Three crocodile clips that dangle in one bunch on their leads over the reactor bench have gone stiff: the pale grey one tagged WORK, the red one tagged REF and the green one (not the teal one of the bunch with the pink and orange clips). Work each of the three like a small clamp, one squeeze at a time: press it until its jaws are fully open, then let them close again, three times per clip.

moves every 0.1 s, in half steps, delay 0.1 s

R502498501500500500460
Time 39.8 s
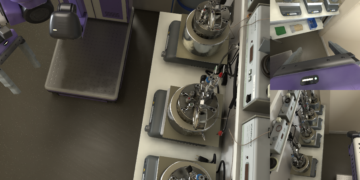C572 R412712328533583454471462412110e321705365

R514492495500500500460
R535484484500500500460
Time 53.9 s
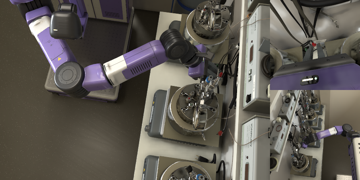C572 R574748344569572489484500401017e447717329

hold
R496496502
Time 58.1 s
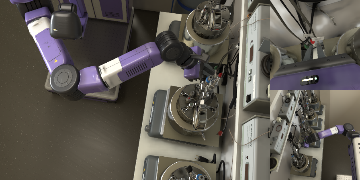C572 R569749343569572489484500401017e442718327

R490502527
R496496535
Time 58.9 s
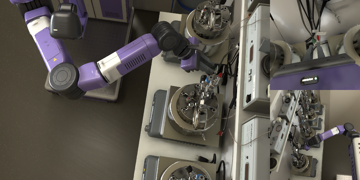C572 R568746350569572489484500401017e444715327

hold
hold
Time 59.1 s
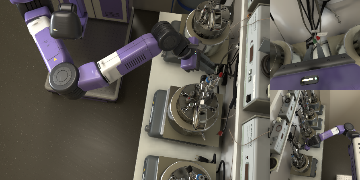C572 R568746350569572489484500401017e444715327

hold
hold
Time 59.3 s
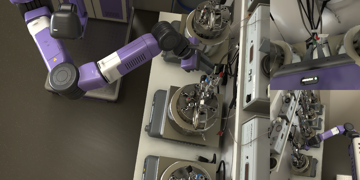C572 R568746350569572489484500401017e444716327

hold
hold
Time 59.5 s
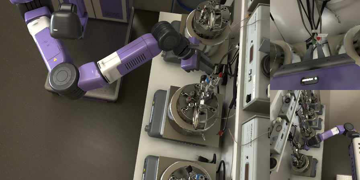C572 R568746350569572489484500401017e444716327

hold
hold
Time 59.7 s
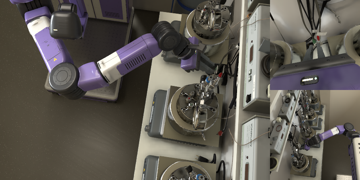C572 R568747350569572489484500401017e444716327

hold
hold
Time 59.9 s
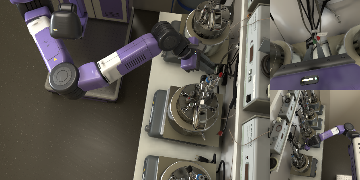C572 R568747350569572489484500401017e444716327

hold
hold
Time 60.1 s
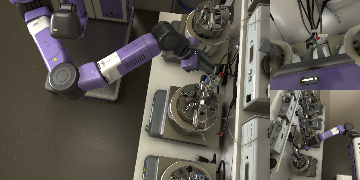C572 R568747350569572489484500401017e444716327

hold
hold
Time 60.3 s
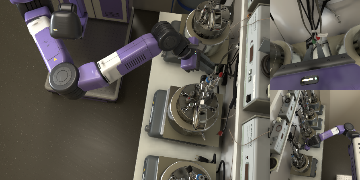C572 R568747350569572489484500401017e444716327

hold
hold
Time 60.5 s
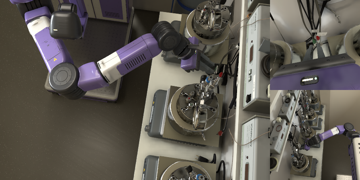C572 R568747350569572489484500401017e444716327

hold
hold
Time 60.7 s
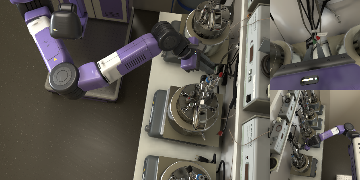C572 R568747350569572489484500401017e444716327

hold
hold
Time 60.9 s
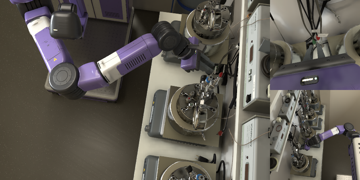C572 R568747350569572489484500401017e444716327

hold
hold
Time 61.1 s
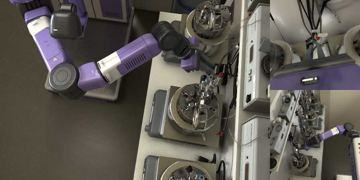C572 R568747350569572489484500401017e444716327

hold
hold
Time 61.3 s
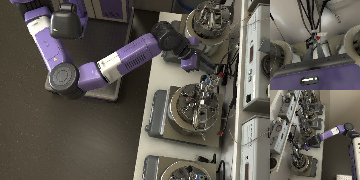C572 R568747350569572489484500401017e444716327

hold
hold
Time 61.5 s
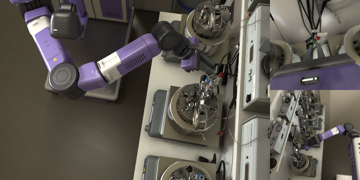C572 R568747350569572489484500401017e444716327

hold
hold
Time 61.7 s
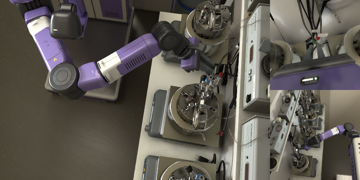C572 R568747350569572489484500401017e444716327

hold
hold
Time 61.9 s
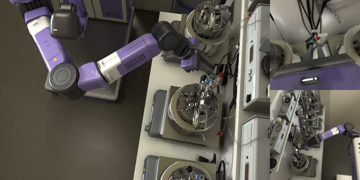C572 R568747350569572489484500401017e444716327

hold
hold
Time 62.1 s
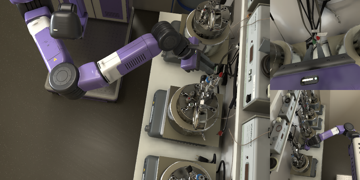C572 R568747350569572489484500401017e444716327

hold
hold
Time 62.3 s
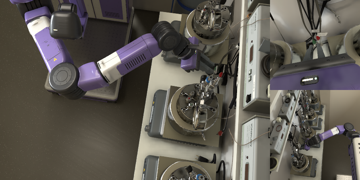C572 R568747350569572489484500401017e444716327

hold
hold
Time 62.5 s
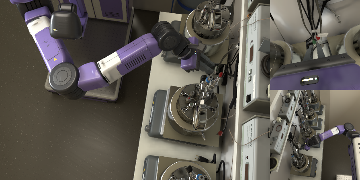C572 R568747350569572489484500401017e444716327

hold
hold
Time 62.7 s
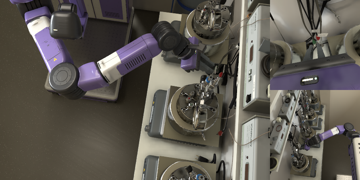C572 R568747350569572489484500401017e444716327

hold
hold
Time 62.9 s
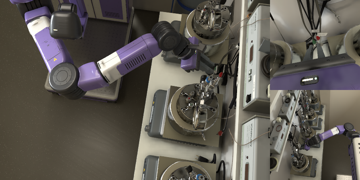C572 R568747350569572489484500401017e444716327

R499496502498500499503
R503496500
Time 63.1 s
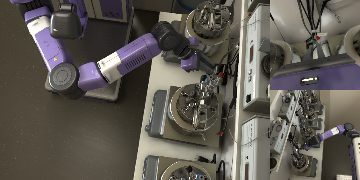C572 R568746350569571489484500401017e444716327

R507496498
R508494499
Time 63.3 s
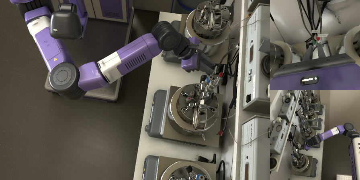C572 R569746350569571488484500401020e444716328

R506494499499500502500
R502496501
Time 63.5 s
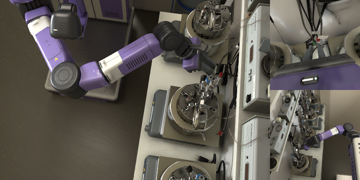C572 R570746350569572488484499401020e445715328

R499498502500500500500
hold
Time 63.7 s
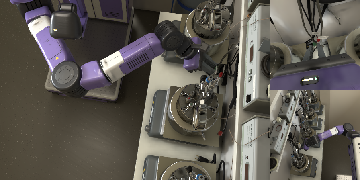C572 R570746350569572488484499401020e446715328

hold
hold
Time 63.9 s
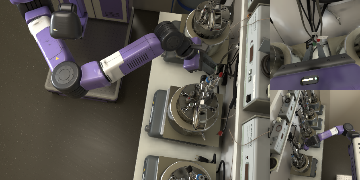C572 R570746350569572488484500401020e445715328

hold
hold
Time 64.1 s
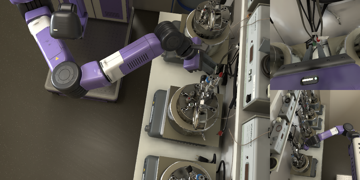C572 R570746350569572488484500401020e445715328

hold
R499496502500500500480
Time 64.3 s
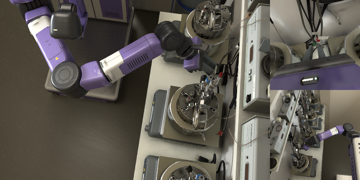C572 R570746350569572488484500401020e445715328

hold
hold
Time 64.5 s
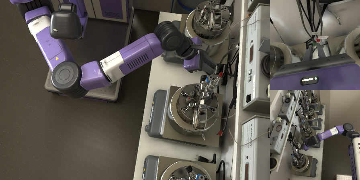C572 R570746350569572488484500401011e446715328

hold
hold
